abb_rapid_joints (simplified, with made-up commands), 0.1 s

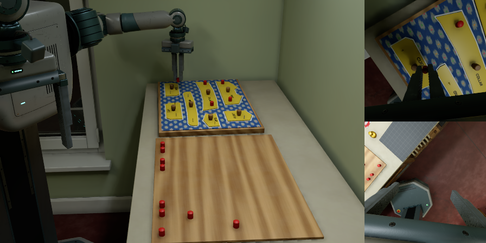R joints 110 60 -80 126 -66 105 -87, 432 -302 331, 0 0 -100, -38 -93 0, 128. L joints 106 133 -100 100 81 -94 72, 84 779 80, 1 -1 -100, 97 24 0, 14. Torso joints 647. Base. Camera 982 -707 677, -46 78 -42, 86 50 -2
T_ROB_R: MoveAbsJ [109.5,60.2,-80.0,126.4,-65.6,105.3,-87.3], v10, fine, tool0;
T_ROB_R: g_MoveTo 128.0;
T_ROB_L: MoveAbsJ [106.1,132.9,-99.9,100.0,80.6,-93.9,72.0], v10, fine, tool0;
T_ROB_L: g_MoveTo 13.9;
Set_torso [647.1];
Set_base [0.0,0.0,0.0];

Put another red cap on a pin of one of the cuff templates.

T_ROB_R: MoveAbsJ [109.6,60.1,-80.0,126.3,-65.5,105.4,-87.3], v10, fine, tool0;
T_ROB_L: MoveAbsJ [104.9,135.9,-98.5,94.1,79.4,-92.9,66.9], v400, fine, tool0;
T_ROB_L: g_MoveTo 0.0;
Set_torso [646.0];
Set_base [0.0,-0.1,0.0];
